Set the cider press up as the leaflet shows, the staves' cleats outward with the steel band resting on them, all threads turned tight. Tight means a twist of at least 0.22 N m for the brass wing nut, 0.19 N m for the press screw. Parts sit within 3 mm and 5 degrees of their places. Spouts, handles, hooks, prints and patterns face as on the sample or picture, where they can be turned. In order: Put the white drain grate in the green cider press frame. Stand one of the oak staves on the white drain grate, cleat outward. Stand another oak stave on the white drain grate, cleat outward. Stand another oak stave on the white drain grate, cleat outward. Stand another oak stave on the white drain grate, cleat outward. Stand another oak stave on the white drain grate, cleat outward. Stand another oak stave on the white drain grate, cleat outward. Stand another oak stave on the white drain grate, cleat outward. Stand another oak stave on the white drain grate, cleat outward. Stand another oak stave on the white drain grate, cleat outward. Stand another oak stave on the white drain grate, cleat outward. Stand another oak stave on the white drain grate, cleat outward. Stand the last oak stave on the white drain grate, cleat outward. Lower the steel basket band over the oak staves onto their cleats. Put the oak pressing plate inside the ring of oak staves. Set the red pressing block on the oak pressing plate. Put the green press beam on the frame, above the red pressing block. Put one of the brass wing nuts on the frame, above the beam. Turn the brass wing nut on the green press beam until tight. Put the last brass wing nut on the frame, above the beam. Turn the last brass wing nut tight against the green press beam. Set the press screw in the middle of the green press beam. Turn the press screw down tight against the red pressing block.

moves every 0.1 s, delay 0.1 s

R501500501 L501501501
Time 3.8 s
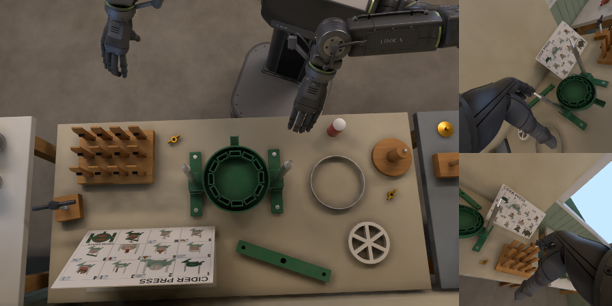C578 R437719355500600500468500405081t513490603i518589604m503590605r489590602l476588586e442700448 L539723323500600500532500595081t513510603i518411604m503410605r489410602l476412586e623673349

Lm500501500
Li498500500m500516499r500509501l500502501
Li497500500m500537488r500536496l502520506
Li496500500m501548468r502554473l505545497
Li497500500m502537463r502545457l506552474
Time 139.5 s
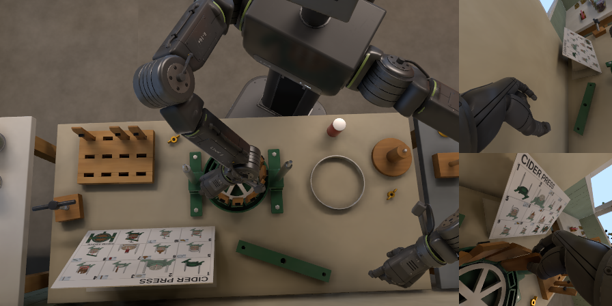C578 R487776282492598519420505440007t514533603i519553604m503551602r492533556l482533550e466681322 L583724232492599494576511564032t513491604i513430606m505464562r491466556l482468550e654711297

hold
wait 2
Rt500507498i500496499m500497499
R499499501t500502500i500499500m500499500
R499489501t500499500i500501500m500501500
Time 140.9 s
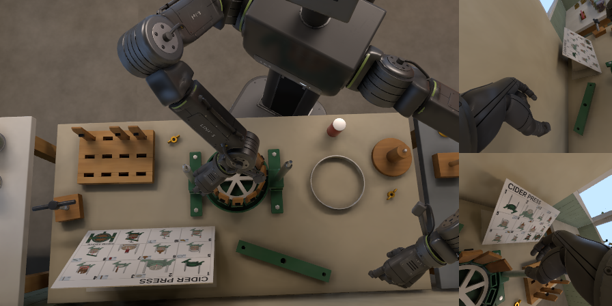C578 R483747283489598517429504430025t513522604i519559605m504559604r492533556l482533550e458660340 L583725232492599494576511564032t513491604i513430606m505464562r491466556l482468550e654711297

R442459522500484501500t500498500e458485568
R432480526500484501500e451503569
R425497528500484501500e440528569
R423511530500484501500m501500501e437549570
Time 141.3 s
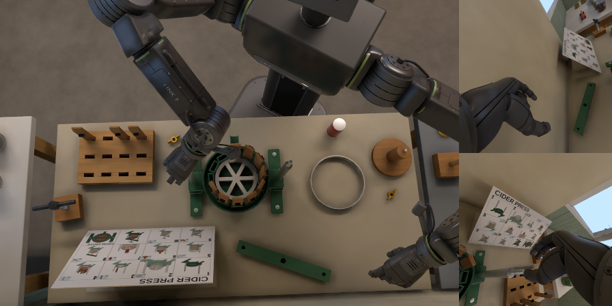C578 R464734289485598514443503418028t513519604i520559605m505559605r492533556l482533550e442659362 L583725232492599494576511564032t513491604i513430606m505464562r491466556l482468550e654711297

R422520530500484501500e438567572
R422526532499484501500e449579573
R422529533499484501500e463581573
R423532535499485502500e478576571
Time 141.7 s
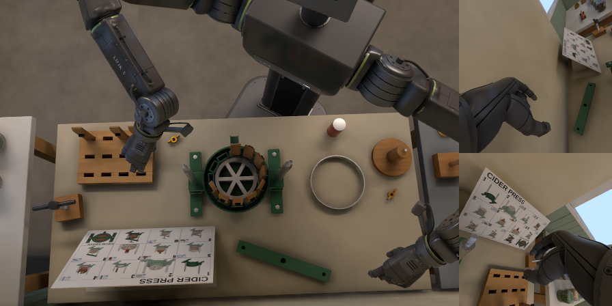C578 R439739298483598511459503409028t513519604i520559605m506559606r492533556l482533550e423682385 L583724233492599494576511564032t513491604i513430606m505464562r491466556l482468550e654711297

R424533536500485502500
R426535538500484502500
R429537539499484502500
R432541540499483501500
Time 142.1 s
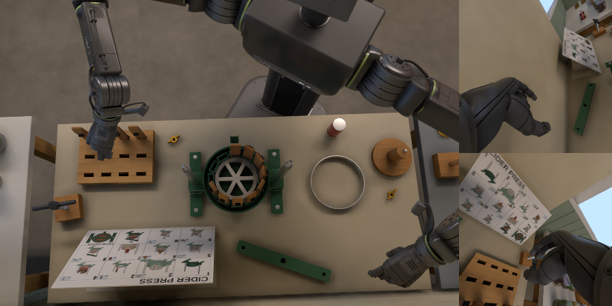C578 R414750308481598507476502403028t513519604i520559605m506559606r492533556l482533550e421700404 L583724233492599494576511564032t513491604i513430606m505464562r491466556l482468550e654711297

R435543541499483501500
R437545541499483502500
R440546540499484502500
R450545534499485502500
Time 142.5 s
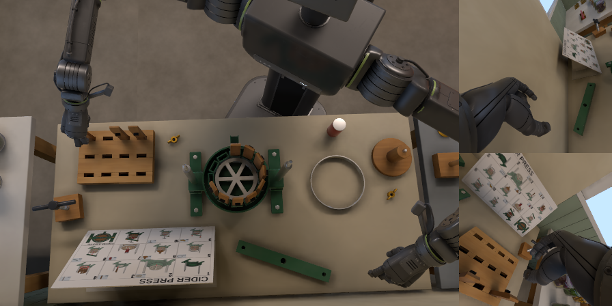C578 R393764321480598502495501400028t513519604i520559605m506559606r492533556l482533550e423707412 L583724233492599494576511564032t513491604i513430606m505464562r491466556l482468550e654711297

R461543527499487502500
R476539517499491502500
R488533509
R496523503
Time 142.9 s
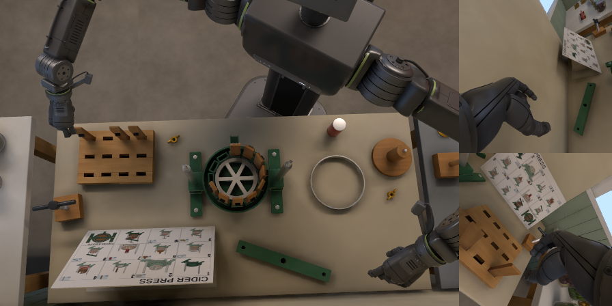C578 R380778329479598499508500400028t513519604i520559605m506559606r492533556l482533550e422709410 L583724233492599493576511564032t513491604i513430606m505464562r491466556l482468550e654711297

hold
hold
hold
hold
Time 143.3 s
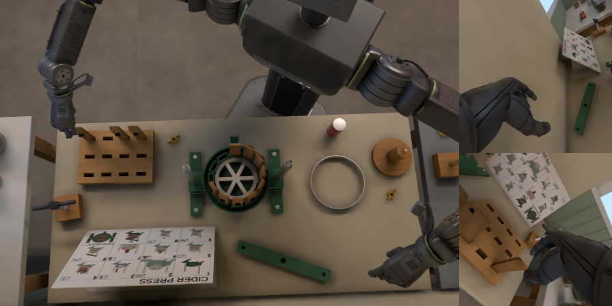C578 R380782329478598498509500400028t513519604i520559605m506559606r492533556l482533550e422709409 L583724233492599493576511564032t513491604i513430606m505464562r491466556l482468550e654711297

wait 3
R501501500
hold
hold
R501509500
R501517500500499500500
R501524500
